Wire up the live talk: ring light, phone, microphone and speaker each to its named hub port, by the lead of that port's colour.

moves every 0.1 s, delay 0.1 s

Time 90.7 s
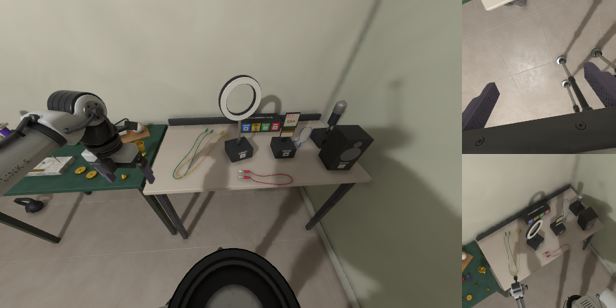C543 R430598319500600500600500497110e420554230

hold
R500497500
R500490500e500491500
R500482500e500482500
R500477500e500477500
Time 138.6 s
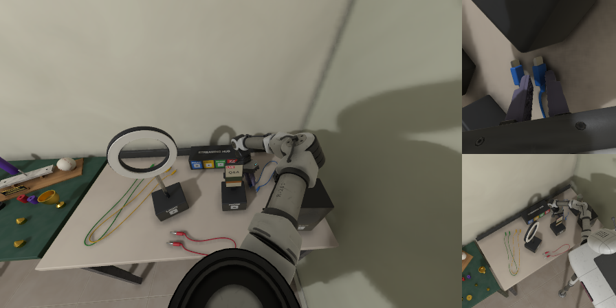C543 R531670366529585456427550547018e552573324

R499495501503500504500
R497489502507500510500
R496487503511500517500
R494490503514500522500
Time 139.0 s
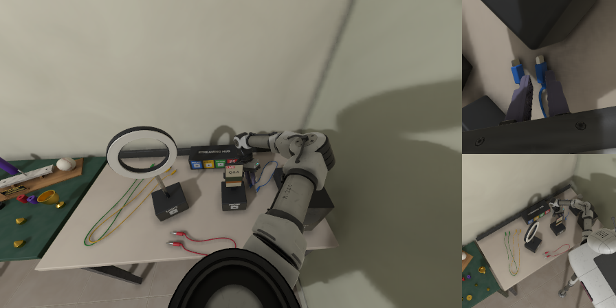C543 R530666366517592464421535551018e560570318

R493494504516501525500e542499462
R493498505517500526500e541508459
R493500505517500526500e538518458
R494502504515500523500e532523460
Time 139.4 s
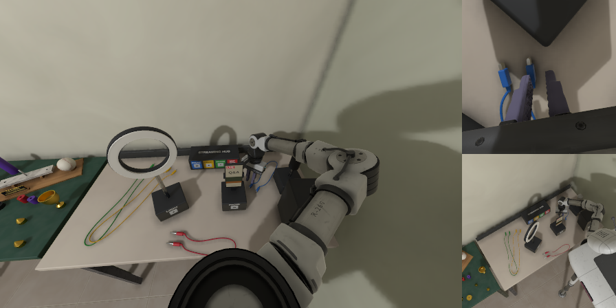C543 R527665368486598484416497554018e573570306

R497501502509500514500
hold
R499500500501500501500
R500501500
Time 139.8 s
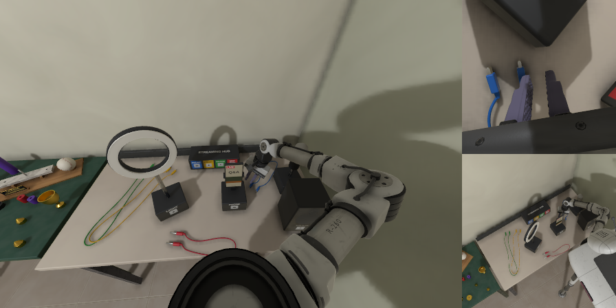C543 R526664369469595495419476553018e582577295

hold
hold
hold
R499504499500502500500
R499507498500504500500
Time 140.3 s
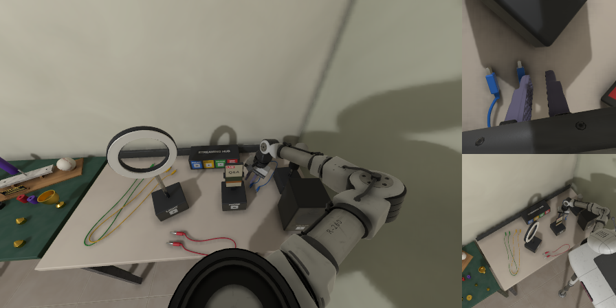C543 R526665369469595496419476553018e582577295

R500507498
R500505499
R500505499
R500505499499500500500
hold
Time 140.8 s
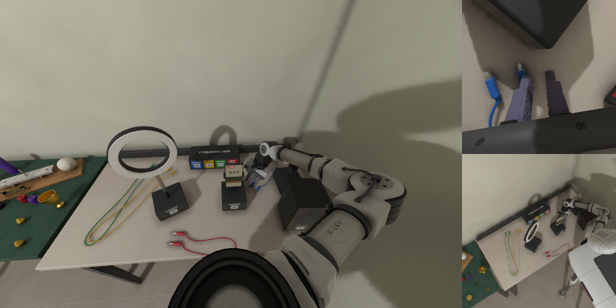C543 R526666368469595497421476556018e582578294

hold
R502505498
R504504497
R505504496498500499500
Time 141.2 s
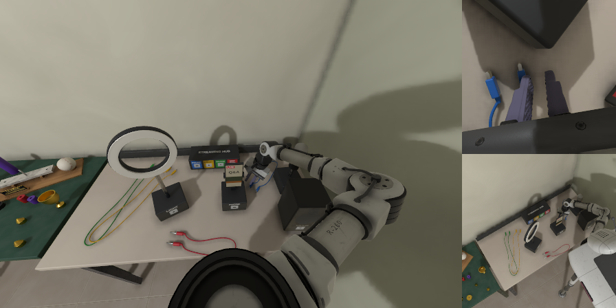C543 R526666368469595497421476556017e582578294

R506505495497500496500
R506506495495500493500
R506508496492500490500
R504511497490500488500e482491525
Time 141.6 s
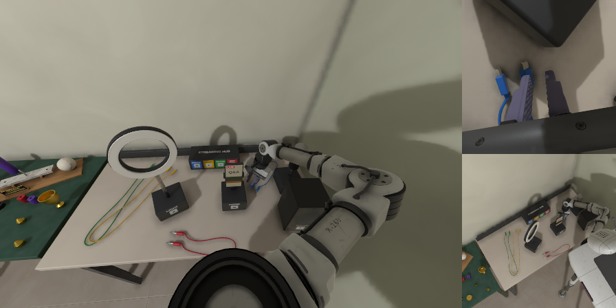C543 R529666366478597490419487557018e580575298

R502512498490500487500e479491527
R501511499490500486500
R501505500491500486500
R501504500494499491500
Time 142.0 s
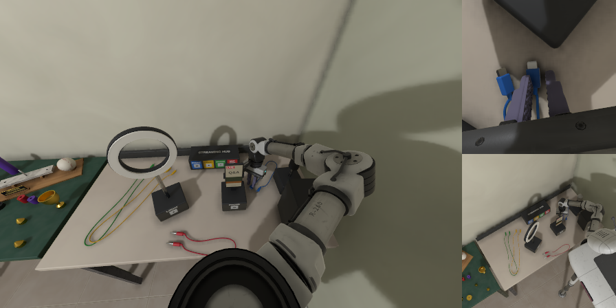C543 R529670365495597477419509558018e573573306

R501503500
hold
hold
R501501501497500495500
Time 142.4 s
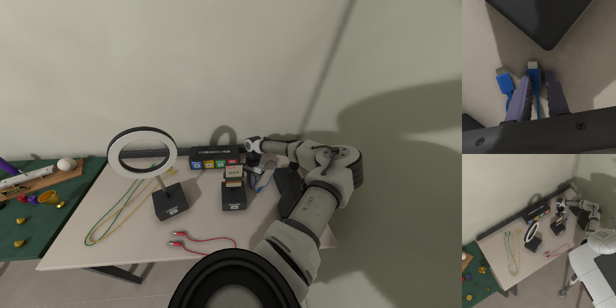C543 R529670366500596474419516556018e569572311

R502500501494501491500
R503500500495503492500
R505500498497505496500
R505500496499505499500
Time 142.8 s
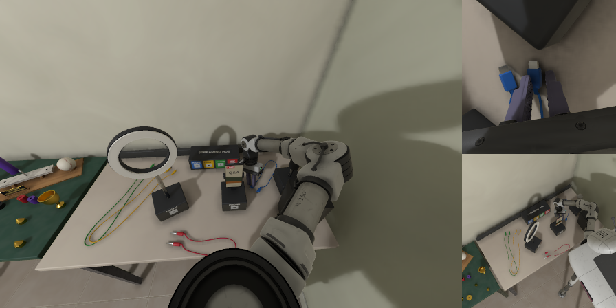C543 R530670365509594467423527558018e565572314

R504502496500505501500e503497497
R503503498504504505500e512497488
R501502499509502510500
R501504499511500513500
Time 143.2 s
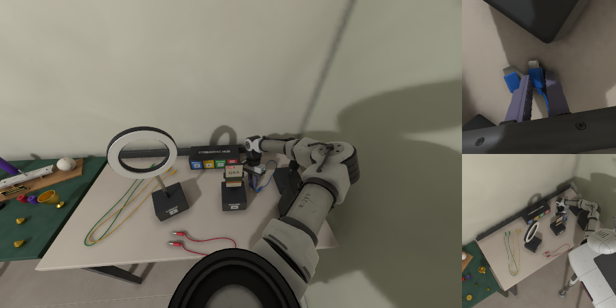C543 R532670364502595470426522563018e567571312

R500505499511500513497
R500506499508500510500
R499507500
R498508501502500503500
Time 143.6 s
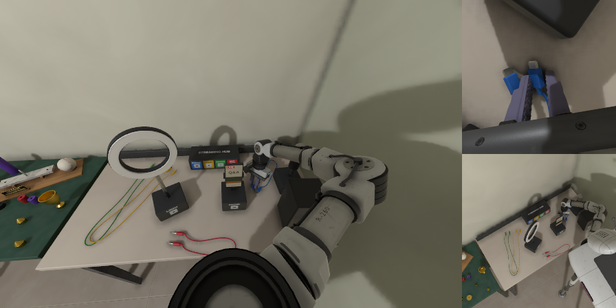C543 R532670364488598483424502565017e576573302

R497510501
R499512500500499501497
R500514498
R500514499500500501497
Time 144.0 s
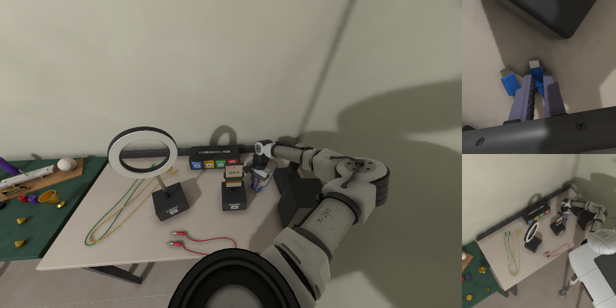C543 R532670365487598484424501565013e577574302

R500514499500500501500
hold
R500514499500500500496
Re499504502
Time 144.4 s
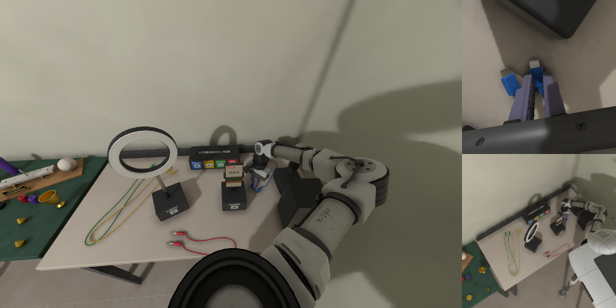C543 R532670365487598484424501565012e577573302

hold
hold
R500514499500499501509
hold
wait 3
